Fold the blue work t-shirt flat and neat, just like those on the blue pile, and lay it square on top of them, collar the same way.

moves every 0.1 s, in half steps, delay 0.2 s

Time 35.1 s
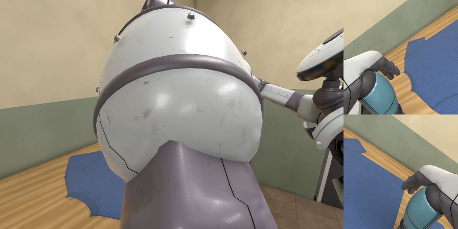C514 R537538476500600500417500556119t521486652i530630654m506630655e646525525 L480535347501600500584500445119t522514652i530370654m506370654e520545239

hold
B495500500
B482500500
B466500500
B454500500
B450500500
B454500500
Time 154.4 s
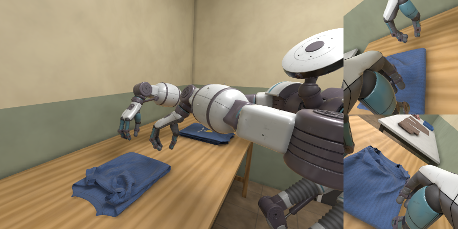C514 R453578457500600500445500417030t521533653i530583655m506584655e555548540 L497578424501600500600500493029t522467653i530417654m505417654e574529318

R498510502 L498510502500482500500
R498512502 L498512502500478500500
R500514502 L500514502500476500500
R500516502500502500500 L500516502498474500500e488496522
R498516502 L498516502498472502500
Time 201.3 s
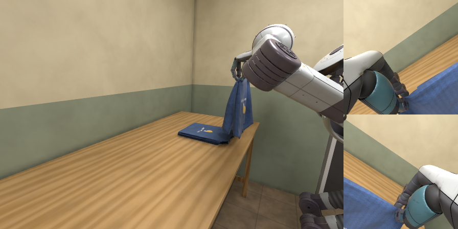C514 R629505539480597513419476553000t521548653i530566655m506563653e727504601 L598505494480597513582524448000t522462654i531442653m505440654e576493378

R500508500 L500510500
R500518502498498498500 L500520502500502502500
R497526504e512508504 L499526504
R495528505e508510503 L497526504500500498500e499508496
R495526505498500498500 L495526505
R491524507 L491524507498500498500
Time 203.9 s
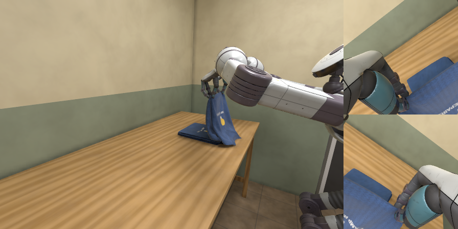C514 R594533563506600496416507554000t521548653i530566655m506563653e709518601 L563533518506600496584493446000t522462654i531442653m505441654e569509394

R482512509497500495500 L482514511499500496500
R487510508 L485512508498500498500
R491506505 L491506505
R498502502 L498500502500500500500
hold
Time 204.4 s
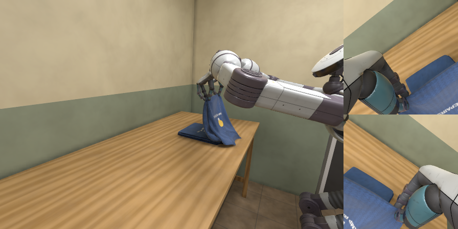C514 R589538565510599493416512553000t521548653i530566655m506563653e705520599 L558538520509599494583489446000t522462654i531442653m505441654e568511398

hold
hold
hold
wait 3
R493506505499502496500 L493506503499500496500
R486514510497502493500 L487514508497500493500
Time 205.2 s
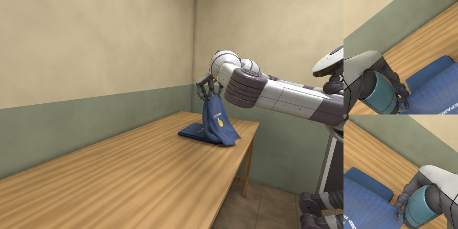C514 R589538566510599493416512553000t521548653i530566655m506563653e705520599 L558538521509599494583489446000t522462654i531442653m505441654e568511399

R478520513497502493500 L477522515495500493500
R475524516497500493500 L475524516495500493500
R475526518497500493500 L475526518495500493500
R473528518495500493500 L473528518495500493500
R469532519495500493500e473504490 L469534519495500493500
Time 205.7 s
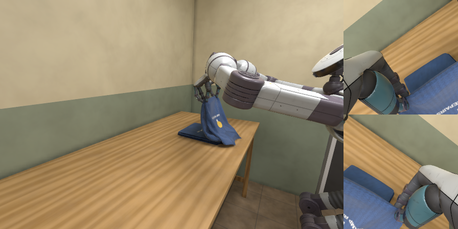C514 R585542568515598491418517554000t521548653i530566655m506563653e700522598 L554542523515598491583483446000t522462654i531442653m505441654e567513402

R466538523495500491500 L466538521495500491500e500512528
R464540523493500491500 L464540523493500491500e501510535
R464542523493500491500 L464540525493500491500e500512538
R464544525494500489500 L464542525494500489500
R464546525494500489500 L464546523492500489500
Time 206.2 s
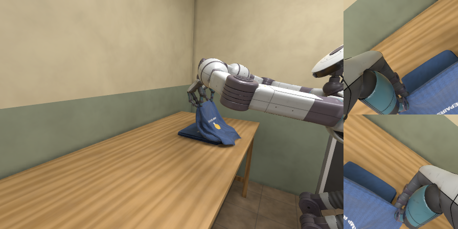C514 R577551573523596485419527553000t521548653i530566655m506563653e692524595 L546551528523596485581473448000t522462654i531442653m506441654e567517411

R462546522492500489500 L462548522492500489500
R462548520492500487500 L464548523492500489500
R464548521494500487500 L464548523492498489500
R466546521494500489500e456508471 L466546521492498489500
R471546520493500491500 L469546517493500491500
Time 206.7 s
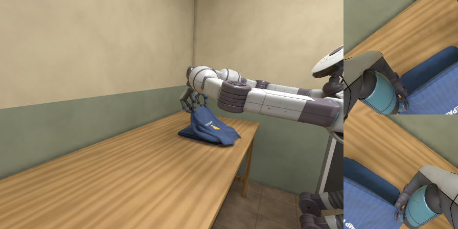C514 R567563579534591478423541550000t521548653i530566655m506563653e680529589 L536563534534591478577460450000t522461654i531442653m506441654e568523424

R473544516493500491500 L473544516493500491500e513516549
R476542512495500491500 L475540514493500491500e517512545
R478538513497500491500 L480540513495500493500
R482536511497500493500 L482538509495500495500
R485536508497500493500 L485534508495500495500
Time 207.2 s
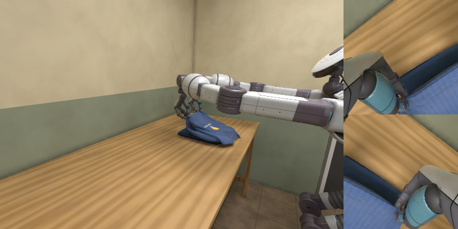C514 R560575584544585472428552546000t521548653i530566655m506563653e668532580 L529575539544585472572448454000t522461654i531442653m506441654e572528439

R487528506497500495500 L487528508497500495500
R489520504499500496500 L489522506499500496500
R495510503
L500502500
L502500500500502502500
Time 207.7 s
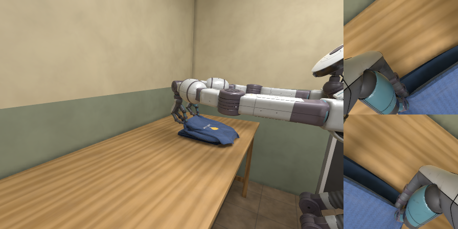C514 R556584586549581469432558544000t521548653i530566655m506563653e659535572 L525584541549582469569442456000t522461654i531442653m506441654e575532449

L500500500
hold
hold
L500500500
R498500500
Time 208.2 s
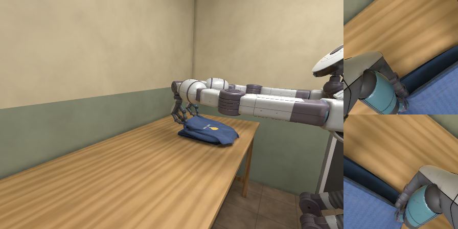C514 R556584586549582469432558545000t521548653i530566655m506563653e659535572 L525584541548582469569442455000t522461654i531442653m506441654e575532449

hold
R498500500
hold
hold
hold
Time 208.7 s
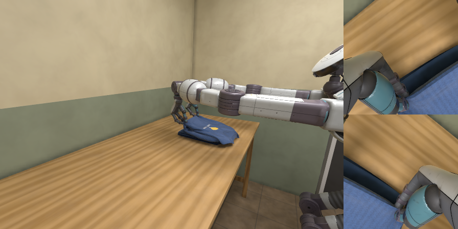C514 R555584586549582469432558545000t521548653i530566655m506563653e658535571 L525584541548582469569443455000t522461654i531442653m506441654e575532449

hold
R498504502500500502500 L496504501500498500500
R495510503 L491510505
R491516505 L491514507
R489520504500500502500 L489518506
R489522504 L487522504502500502500
R487522506 L487522506
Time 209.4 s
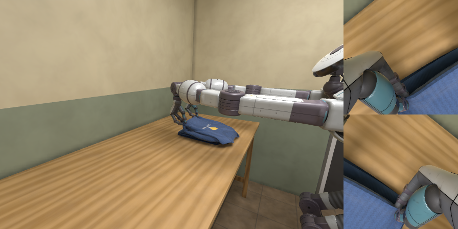C514 R554586587548582469431557544000t521548653i530566655m506563653e657536570 L523586542549582469569442456000t522461654i531442653m506441654e576533451

R485522506502500502500 L487522506502500502500
R487524506 L487522506
R489522506502500502500 L487522504502500502500
R489520504502500502500 L489520506501500504500
R491516503 L491518505
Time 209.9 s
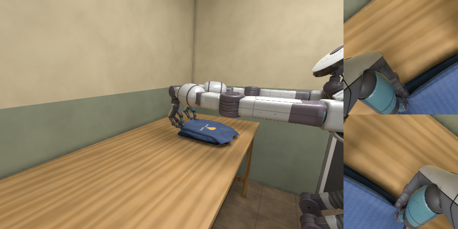C514 R551593588547583469430556545000t521548653i530566655m506563653e654538567 L519593543547583470570444456000t522461654i531442653m506441654e578536455

R493514503 L495512503
R495508503502500502500 L496508501
hold
L500502500
hold
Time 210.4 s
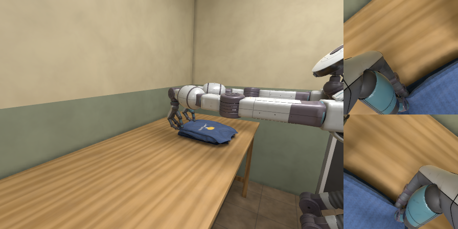C514 R549596589545584470429554545000t521548653i530566655m506563653e652540564 L517596544546584471571445455000t522462654i531442653m506441654e579538457

R500502500
hold
hold
hold
hold
hold
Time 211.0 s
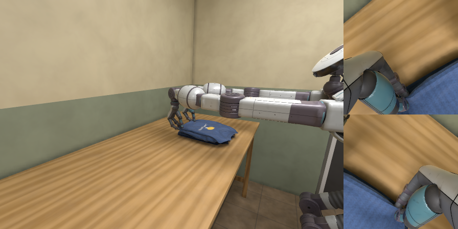C514 R549596589545584470429554545000t521548653i530566655m506563653e653540565 L518596544546584471571445455000t522462654i531442653m506441654e579538457

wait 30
R500500500 L498500500
R500498500t502514494i500490495m500501499 L498498500502500500500t502478493i498505497m501499498
R498496502502500500500t501497499i500507500m500513501 L498498500502500502500t500494497i499488502m500487500
R498496502504500503500t500484501i500517500m500521502 L498498500503502505500t500506499i499477502m500482501
R498496500t500481501i500518500m500520502 L500496502503502505500t500511500i499476500m500478501
R500494502501500504500i500514500m500511501 L500494502503500505500t500513501i499480499
R498494500503498507500t500494500i500505500m500503500 L498494502503500505500t500506500i500492499
